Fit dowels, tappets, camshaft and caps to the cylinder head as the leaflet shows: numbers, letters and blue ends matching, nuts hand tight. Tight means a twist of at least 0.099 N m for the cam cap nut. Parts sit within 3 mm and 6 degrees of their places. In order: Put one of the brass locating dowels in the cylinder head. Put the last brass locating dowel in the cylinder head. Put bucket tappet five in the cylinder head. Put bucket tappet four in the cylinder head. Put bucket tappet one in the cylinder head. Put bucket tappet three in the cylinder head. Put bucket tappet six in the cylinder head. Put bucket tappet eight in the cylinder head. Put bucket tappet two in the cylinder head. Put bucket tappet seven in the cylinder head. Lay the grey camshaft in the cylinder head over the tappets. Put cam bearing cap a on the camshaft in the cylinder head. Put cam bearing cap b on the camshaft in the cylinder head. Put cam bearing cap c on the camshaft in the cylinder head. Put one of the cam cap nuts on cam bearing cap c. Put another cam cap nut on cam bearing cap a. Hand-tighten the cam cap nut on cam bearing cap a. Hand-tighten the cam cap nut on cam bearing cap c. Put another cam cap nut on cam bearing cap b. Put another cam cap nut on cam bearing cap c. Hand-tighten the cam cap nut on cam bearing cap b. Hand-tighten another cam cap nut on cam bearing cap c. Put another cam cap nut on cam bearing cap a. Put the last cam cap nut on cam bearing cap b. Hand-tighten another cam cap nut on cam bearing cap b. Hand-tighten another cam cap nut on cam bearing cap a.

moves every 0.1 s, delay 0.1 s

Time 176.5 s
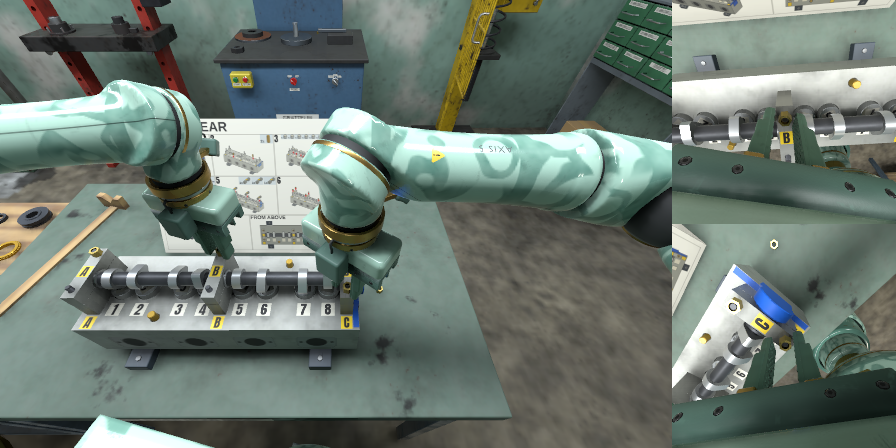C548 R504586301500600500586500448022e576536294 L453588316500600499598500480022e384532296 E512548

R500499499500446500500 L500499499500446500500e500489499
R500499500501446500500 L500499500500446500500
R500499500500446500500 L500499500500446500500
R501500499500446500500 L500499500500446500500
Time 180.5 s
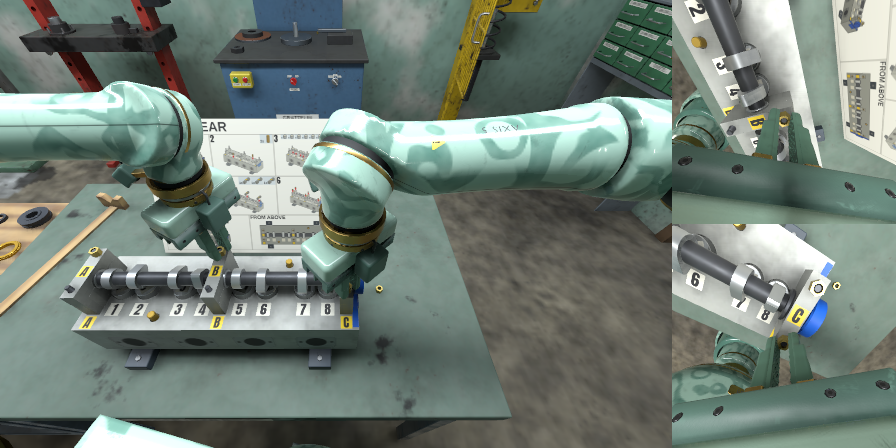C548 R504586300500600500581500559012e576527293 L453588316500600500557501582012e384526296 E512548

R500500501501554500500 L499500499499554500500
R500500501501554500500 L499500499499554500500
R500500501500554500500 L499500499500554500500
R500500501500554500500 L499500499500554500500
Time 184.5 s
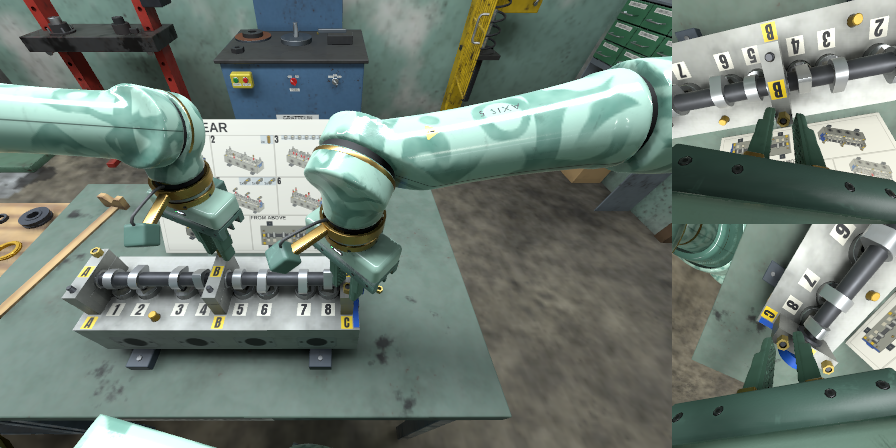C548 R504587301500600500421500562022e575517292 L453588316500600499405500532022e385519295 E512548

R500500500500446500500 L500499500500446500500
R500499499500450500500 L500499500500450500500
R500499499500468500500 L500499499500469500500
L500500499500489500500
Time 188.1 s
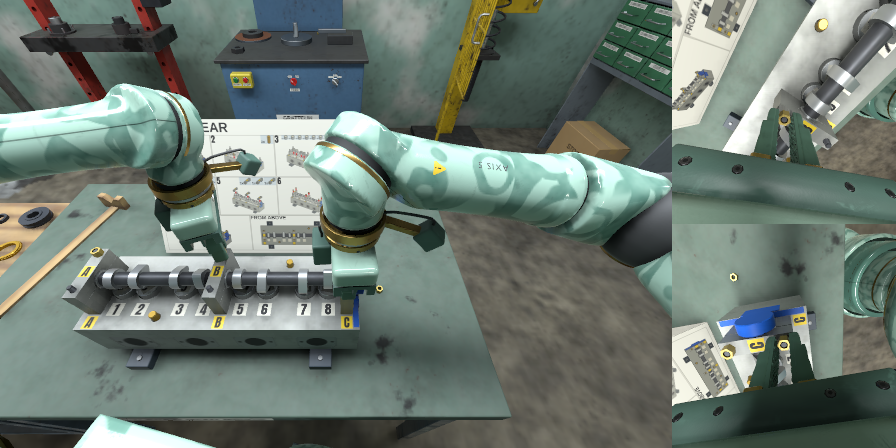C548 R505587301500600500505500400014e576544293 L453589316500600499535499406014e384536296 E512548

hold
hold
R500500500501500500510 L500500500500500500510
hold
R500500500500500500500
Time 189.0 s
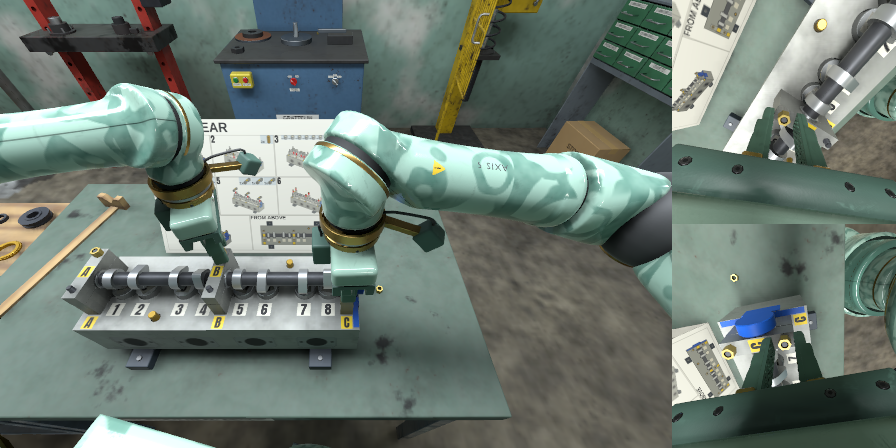C548 R505587301500600500504500400024e576543293 L453588316500600499535499406024e384536296 E512548

R513476496500498500500 L514478501500498501500
R527469493500496500500 L528474502499497502500
R541473490500494500500 L541479502498496504500e539475531
R548479488500493500500 L548487503498494504503e548477532
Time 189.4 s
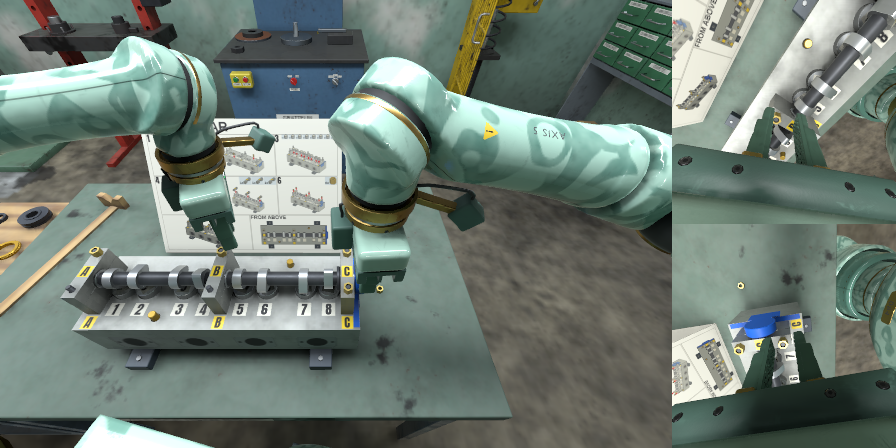C548 R512576299500600500508500400024e581538292 L461579317498600498538499407024e390531301 E512548

R551484486499492499500 L551493503498494504500e554483530
R552488486499491499500 L552497503498494504500
R552490486500491500500 L552500503499494503500
R553491486500492500503 L552503503499494503500
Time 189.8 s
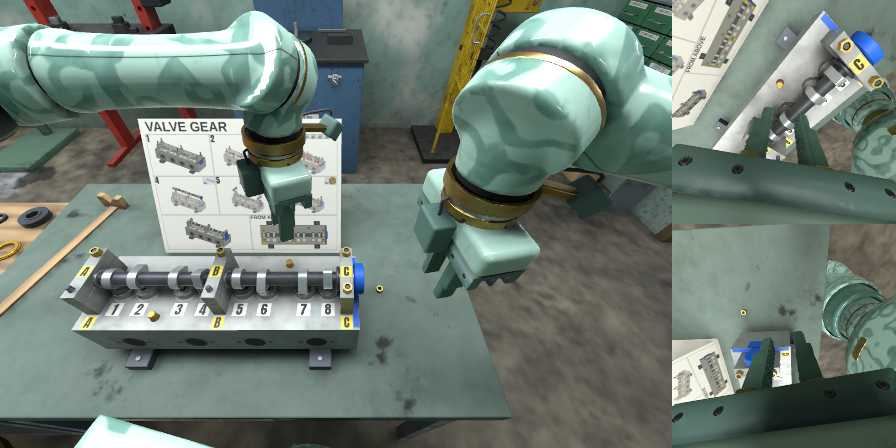C548 R534570293500600501520501402024e601533283 L482576318491599495546499411027e412522314 E512548

R553493486499492499500 L551507502498494503500
R553494486499492499500 L550511502498494503500
R553495485500491499500 L548516503498494502500
R553496485500491499500 L546521503498495502500
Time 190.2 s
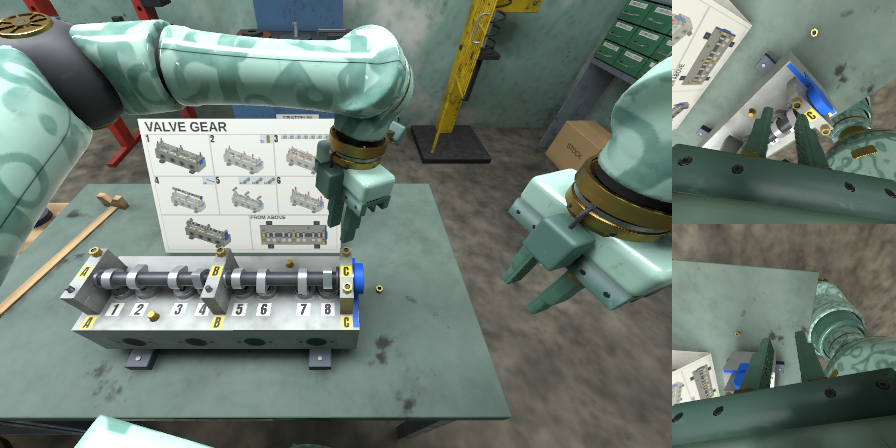C548 R556567287500600501532501405027e620530265 L504580320486599491554500416027e437521319 E512548

R553497485499492499500 L542528502498495502500
R554498486499492499500 L536536502499496502500
R554499486500491499500 L525544502500497501500
R553499486500491499500 L513549501500498500500
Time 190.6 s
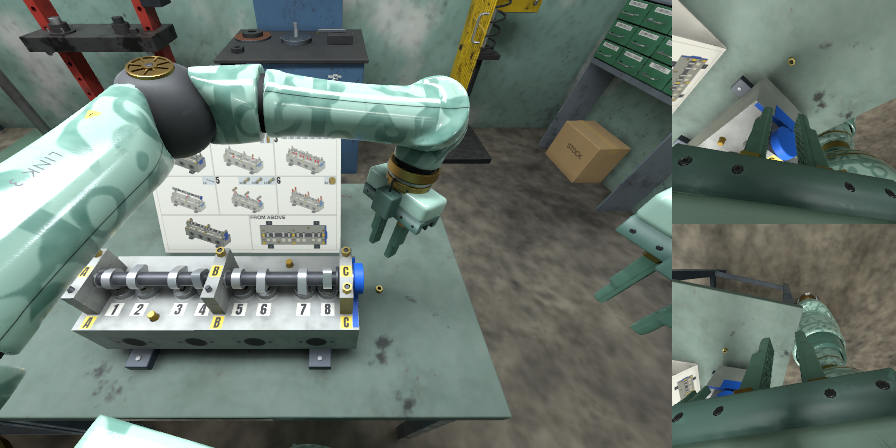C548 R579566281500600500544501410027e633529241 L521593321482598487560500420027e457529319 E512548

R553500486499492499500 L504552500
R553502486499492499500 L501552500
R553503486500492499500 L499548500
R554504485500492499500 L499540500e501526495
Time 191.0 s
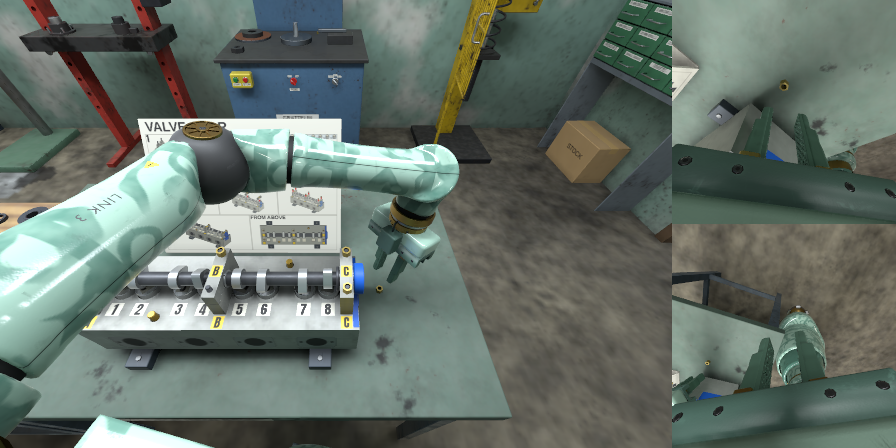C548 R601566276500600500555500416027e637531218 L523614321482597486561500421027e463544317 E512548

R554506485500492499500 L498524500e500513497
R553508486500491499500
R552512486500491499500 L499501500
R550516486499492499500
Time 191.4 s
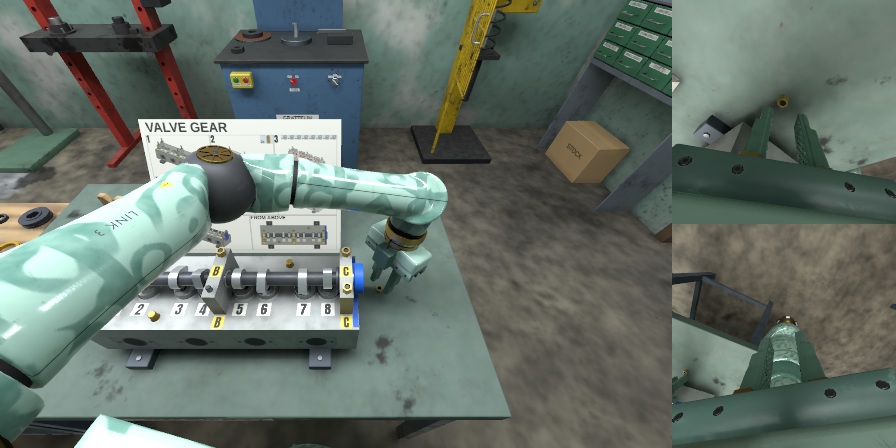C548 R624569270499600501565501424027e636534202 L523623321483598486561500420027e464551316 E512548

R541522489499494499500
R530524492500496499500
R516516495
R506506498500499499500
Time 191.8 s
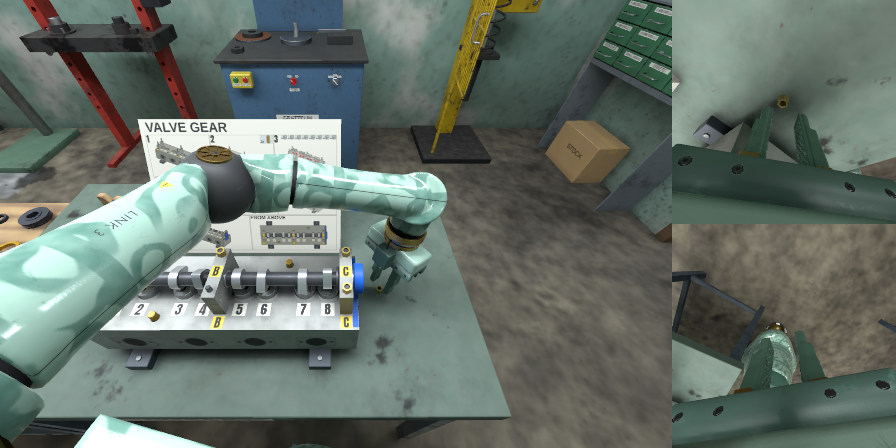C548 R639578266499600500570501429027e634535195 L523623321483598487561500420027e463551316 E512548

hold
hold
L500507502
L500514504501499500500
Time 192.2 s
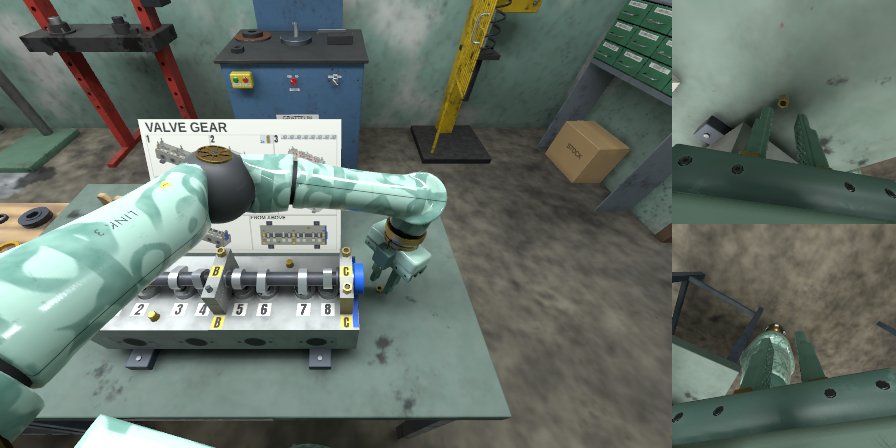C548 R640579266500600500571500430027e634535194 L523623321483598487561500420027e463551316 E512548

L500516503
L500513501
L500508499
L500505499
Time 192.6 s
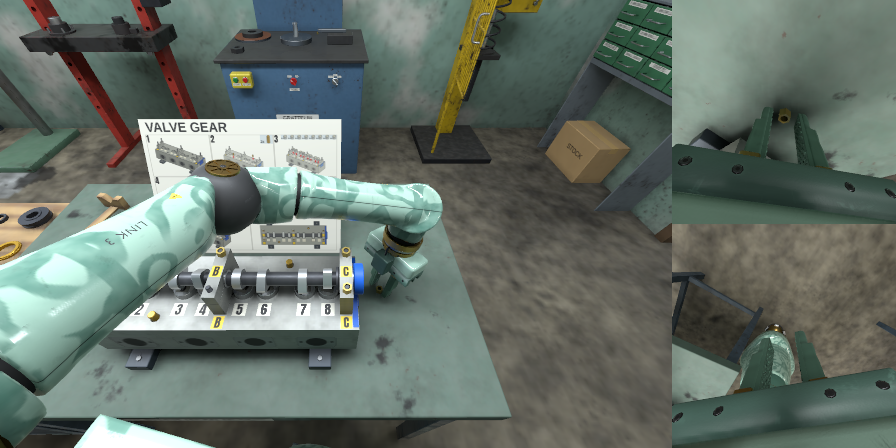C548 R640579266500600500571500429027e634535194 L523630322483598487561500421027e464555314 E512548

hold
hold
L499499500500500499473
hold
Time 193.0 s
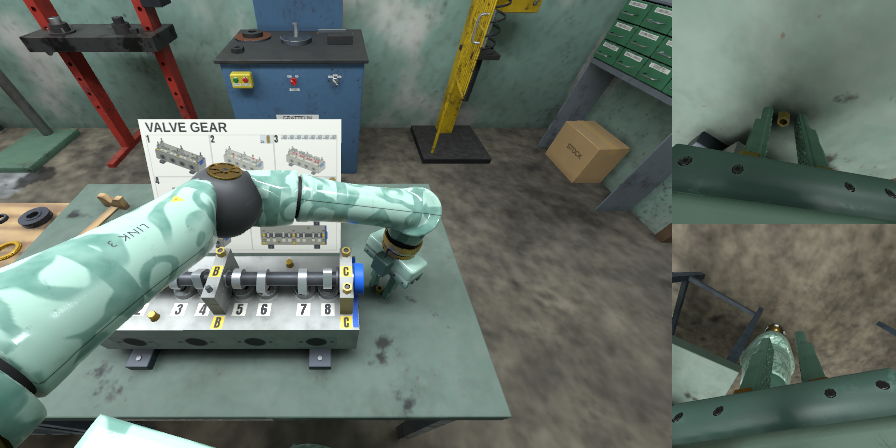C548 R640579266500600500571500429027e634535194 L523630322483598487561500421027e465556314 E512548

hold
hold
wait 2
R499497499499517501500 L501487499500498500500
R499496499498534502500 L504475498500493500500
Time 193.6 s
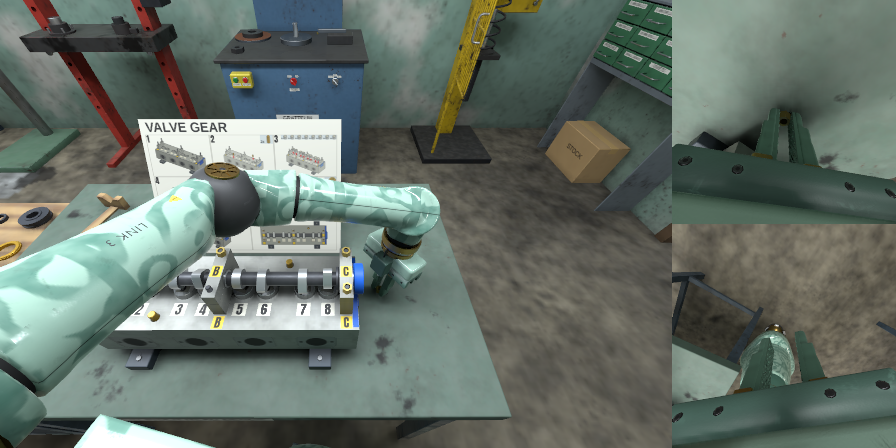C548 R640578266500600500569500428027e634535194 L523630322484598487561500421012e464556314 E512548

R499496500498540503500e502503504 L512467494500479500500
R499497500499541504500e501505502 L520464490500464500500
R499499500499541504500 L525467489499456500500
R499499500500541504500 L526473489499454500500e510476499
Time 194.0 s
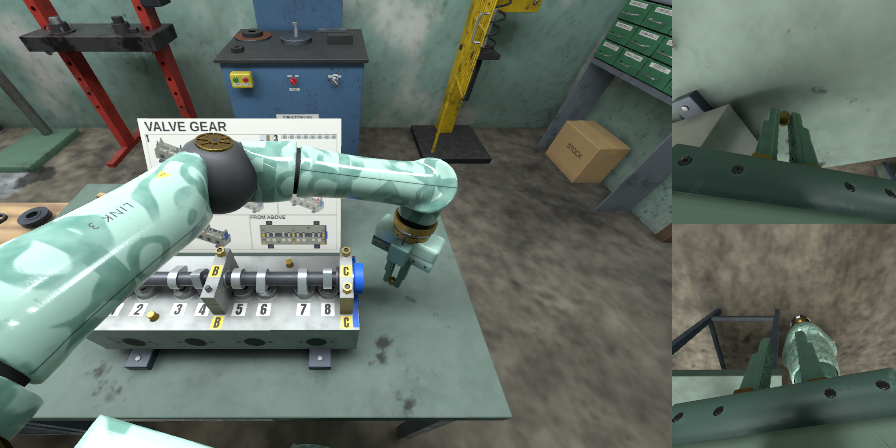C548 R640577266494600499516500401027e634536195 L529616319490598483587500450012e465547316 E512548

R498499501501541504500 L526478489499454500500e509477498
R499500501501541504500 L526480489500454500500
R500500502501541503500 L526482489500454500500
R500500502502541503500e498507492 L526484490500454500500
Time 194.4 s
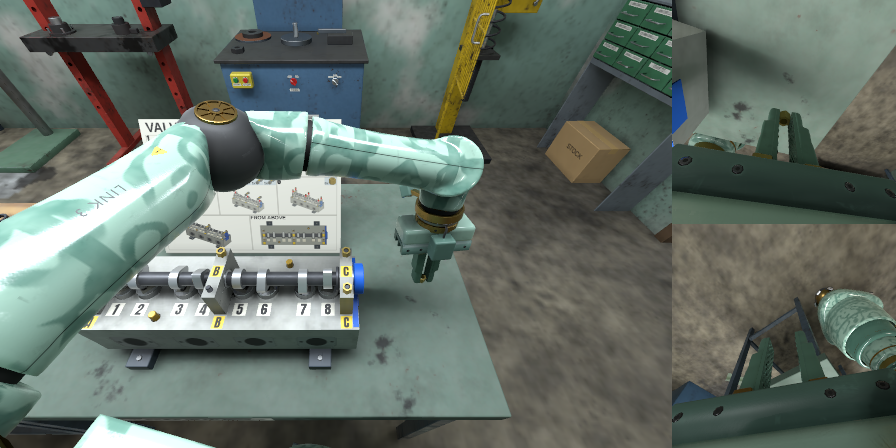C548 R639577267489599505456500410027e634537194 L541607315503598480599501517012e469538316 E512548

R499500502503542503500 L526485491500453499500
R500501502504542503500 L526487491500454499500e512477493
R501502502504541502500e495511490 L525492492500456499500e516477490
R501503501504537501500 L521499493499460499500
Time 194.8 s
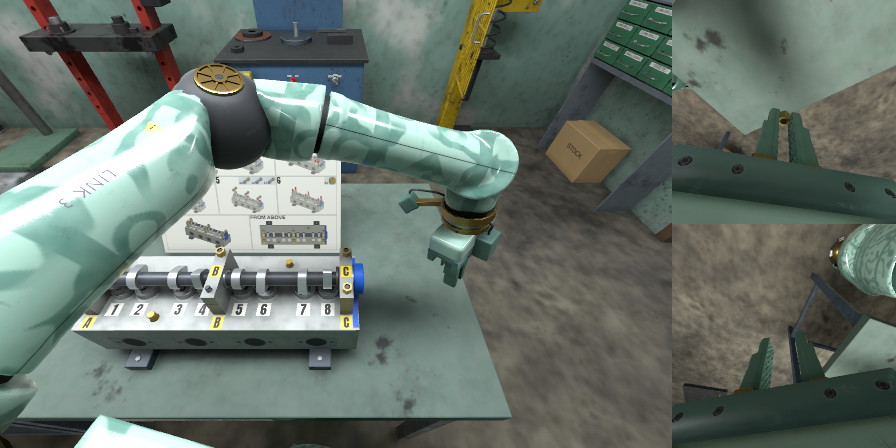C548 R640578268491598516412500452027e632540190 L552601311515598487566500575012e473529313 E512548

R501502501502523501500 L512501496499476500500
R499500501501509501500 L504500499500491500500
R499499500
hold
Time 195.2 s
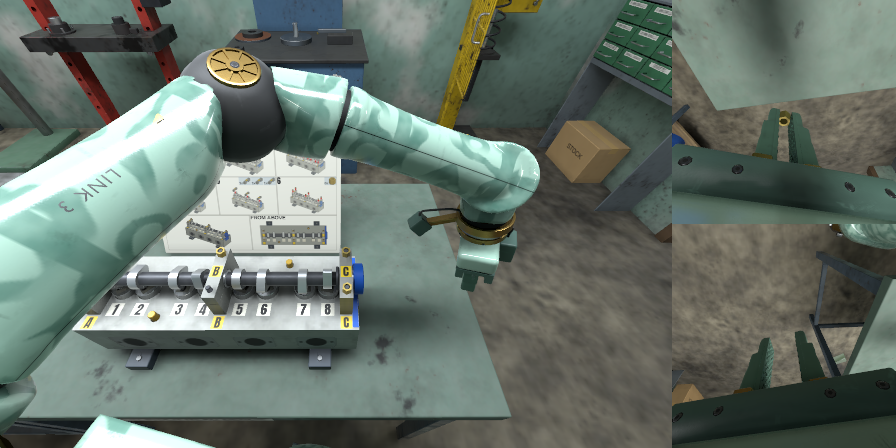C548 R640579268495598521402500479027e631543187 L557602310519598492540500592012e478525310 E512548

hold
hold
E493499
E471497
E438494
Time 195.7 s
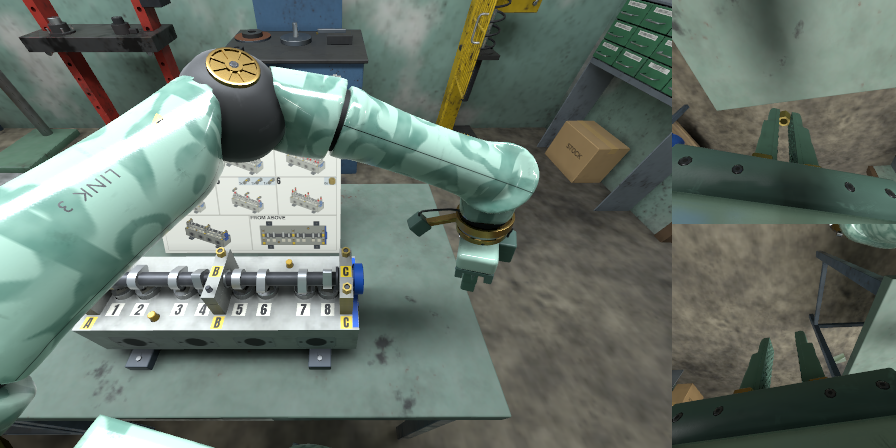C548 R640579269495598521402500478027e631543188 L556602310519598492540500592012e477525310 E512548

E404490
E377487
E363485
E362486
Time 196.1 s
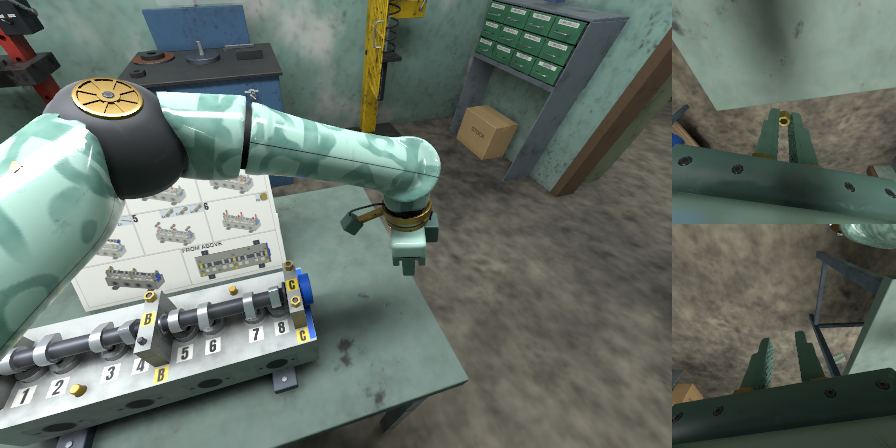C546 R619579312488598518415500447027e638544233 L527602324520598498507500600012e452526298 E492546

E376487
E404490
E440494
hold
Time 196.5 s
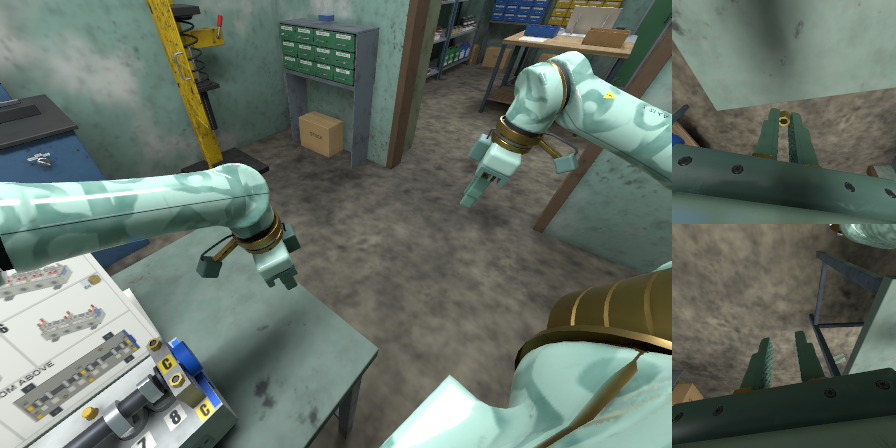C543 R559580362481598509455500411027e617545304 L474603323518598509454500589012e424527262 E461543

hold
hold
hold
hold
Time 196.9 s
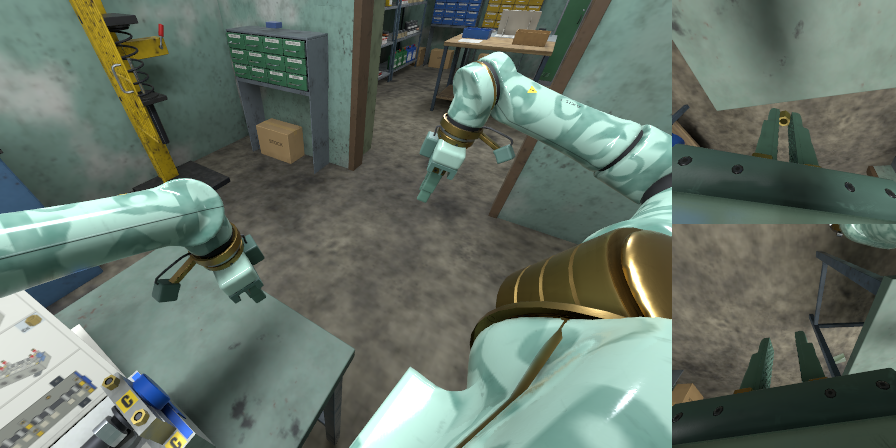C542 R545581367480598507465500406027e608545316 L465604320517598511445500584012e421527254 E455542

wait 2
B499498502
B497496507
B495493512
B492490517
B490487523
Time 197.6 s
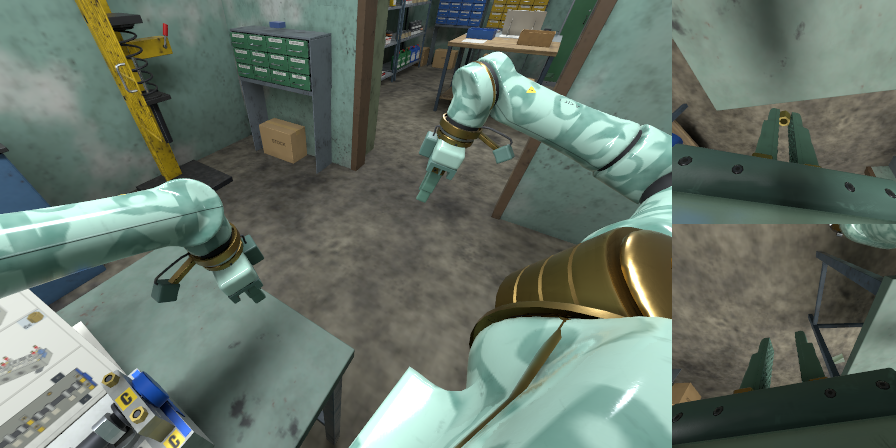C542 R545581367480598507465500406027e608545316 L465604320517598511445500584012e421527254 E455542

B488484529
B486481533
B484478538
B483475542
